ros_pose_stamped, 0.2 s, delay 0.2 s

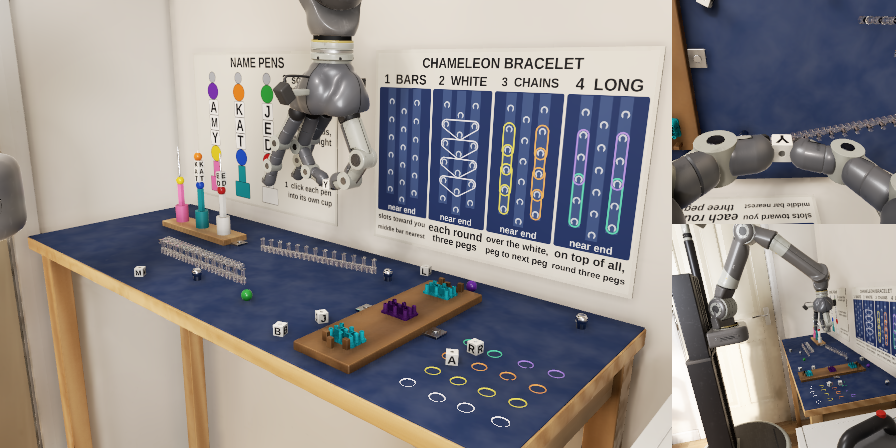R 548 -183 157, 2 5 -100, 16 99 5, 10, tips 0 -19 157, 30 100 174, 0 14 160, -30 101 173. Base. Camera -156 -706 336, 78 57 -26, 59 -81 0
pose: {position: {x: 0.5482, y: -0.1828, z: 0.1575}, orientation: {x: 0.079, y: 0.996, z: 0.027, w: 0.006}}
gripper: {position: 0.0098}
thumb: {thumb_x: 0.0000, thumb_y: -0.0190, thumb_z: 0.1573}
index: {index_x: 0.0303, index_y: 0.1001, index_z: 0.1738}
middle: {middle_x: 0.0000, middle_y: 0.0141, middle_z: 0.1595}
ring: {ring_x: -0.0303, ring_y: 0.1006, ring_z: 0.1733}
base: {forward: 0.0000, left: 0.0000, turn_left: 0.000}

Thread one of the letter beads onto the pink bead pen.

pose: {position: {x: 0.5747, y: -0.0672, z: 0.1736}, orientation: {x: -0.124, y: 0.992, z: 0.028, w: -0.002}}
gripper: {position: 0.0000}
thumb: {thumb_x: 0.0000, thumb_y: -0.0167, thumb_z: 0.1561}
index: {index_x: 0.0303, index_y: 0.1002, index_z: 0.1738}
middle: {middle_x: 0.0000, middle_y: 0.0104, middle_z: 0.1577}
ring: {ring_x: -0.0303, ring_y: 0.1010, ring_z: 0.1731}
